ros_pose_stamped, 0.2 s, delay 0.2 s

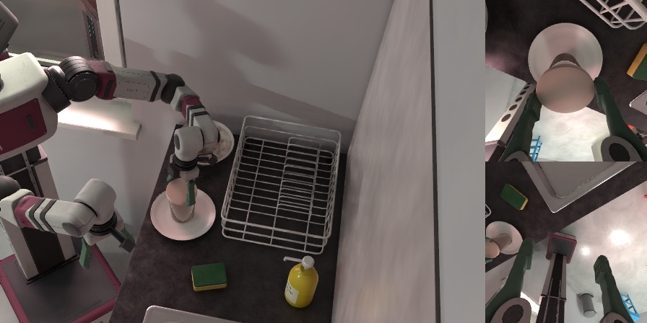R 524 55 342, 0 0 -100, 0 -100 0, 100. L 336 362 138, 0 -11 -99, 100 0 0, 89. Camera 1255 -162 1594, -49 39 -78, 57 82 6
right_pose: {position: {x: 0.5239, y: 0.0547, z: 0.3419}, orientation: {x: -1.000, y: 0.000, z: 0.001, w: 0.001}}
right_gripper: {position: 0.1000}
left_pose: {position: {x: 0.3365, y: 0.3622, z: 0.1380}, orientation: {x: 0.706, y: 0.706, z: -0.041, w: 0.038}}
left_gripper: {position: 0.0890}

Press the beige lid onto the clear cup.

right_pose: {position: {x: 0.5257, y: 0.0570, z: 0.3414}, orientation: {x: -1.000, y: 0.000, z: 0.002, w: 0.000}}
left_pose: {position: {x: 0.3363, y: 0.3631, z: 0.1381}, orientation: {x: 0.706, y: 0.705, z: -0.045, w: 0.044}}
left_gripper: {position: 0.1000}
